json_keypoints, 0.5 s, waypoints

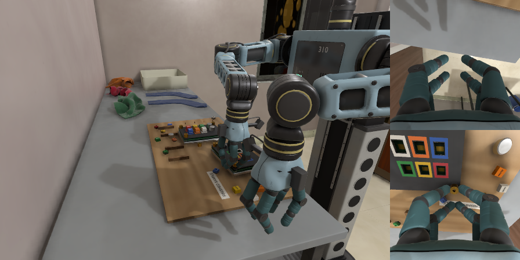R 438 106 54, 6 1 -100, -14 99 0, 12, tips 18 -15 131, 19 13 130, -19 7 131, -19 -7 131. L 472 355 92, 0 0 -100, -99 -16 0, 22, tips 19 19 131, 19 -19 131, -19 -19 131, -19 19 131. Base. Camera 693 629 403, -25 -89 -39, -96 27 0
{"right": {"points": [431.0, 105.2, 174.3, 439.9, 90.1, 54.5, 435.4, 122.2, 54.5], "thumb": [18.1, -15.1, 131.0], "index": [18.6, 13.4, 130.3], "middle": [-18.6, 7.0, 130.8], "ring": [-18.6, -6.8, 130.9]}, "left": {"points": [471.7, 355.1, 212.1, 451.6, 351.8, 92.0, 492.7, 358.4, 92.1], "thumb": [18.6, 18.7, 131.2], "index": [18.6, -19.1, 131.1], "middle": [-18.6, -18.8, 130.9], "ring": [-18.6, 18.8, 131.1]}, "base": [0.0, 0.0, 0.000]}

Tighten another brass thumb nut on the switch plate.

{"right": {"points": [425.2, 114.1, 174.8, 446.6, 111.1, 55.0, 409.5, 129.4, 55.1], "thumb": [19.1, -18.7, 131.0], "index": [18.6, 18.5, 131.3], "middle": [-18.6, 18.4, 130.9], "ring": [-18.6, -18.1, 131.0]}, "left": {"points": [471.6, 355.1, 212.0, 451.6, 352.0, 91.9, 492.6, 358.5, 92.0], "thumb": [18.6, 19.3, 131.2], "index": [18.6, -18.9, 130.7], "middle": [-18.6, -19.2, 131.0], "ring": [-18.6, 18.4, 131.0]}, "base": [0.0, -0.1, 0.000]}
